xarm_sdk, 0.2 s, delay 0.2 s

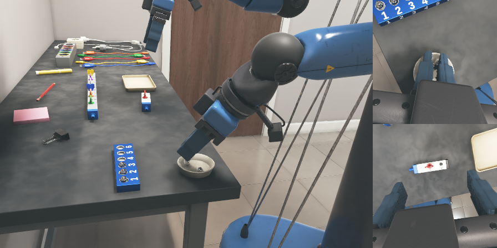R 485 -214 915, 27 2 -96, 7 -100 0, 94. L 411 140 784, 50 -28 -82, -42 -90 5, 11. Camera 478 622 1049, -11 -91 -40, -99 10 6
right.set_servo_cartesian([485.1, -214.0, 915.1, 179.8, -15.7, 3.9])
right.set_gripper_position(850)
left.set_servo_cartesian([411.0, 139.8, 783.7, 176.4, -35.0, -23.0])
left.set_gripper_position(97)

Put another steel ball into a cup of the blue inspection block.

right.set_servo_cartesian([485.4, -214.1, 914.9, 179.8, -15.7, 3.9])
left.set_servo_cartesian([491.5, 129.6, 798.5, 178.5, -35.1, -24.2])
left.set_gripper_position(77)
